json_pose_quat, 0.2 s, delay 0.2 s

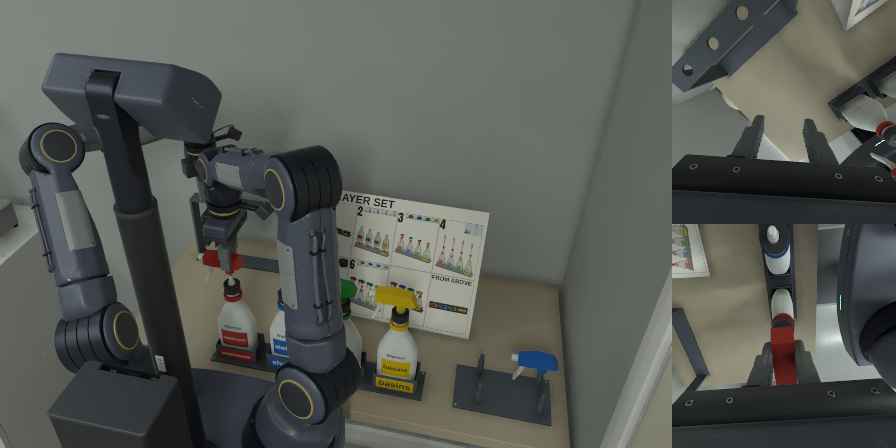R 321 61 1123, -1 5 -100, -100 0 1, 23. L 507 186 1137, 0 0 -100, -69 -72 0, 46. Base. Camera -577 -392 1891, 80 20 -57, 24 -97 -1
{"right": {"position": [0.321, 0.061, 1.123], "rotation": [0.014, -0.708, 0.706, 0.018], "gripper": 0.023}, "left": {"position": [0.507, 0.186, 1.137], "rotation": [0.002, 0.928, -0.373, -0.002], "gripper": 0.046}, "base": [0.000, 0.000, 0.000]}

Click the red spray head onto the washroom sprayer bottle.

{"right": {"position": [0.322, 0.061, 1.115], "gripper": 0.000}, "left": {"rotation": [0.001, 0.928, -0.373, -0.002]}}
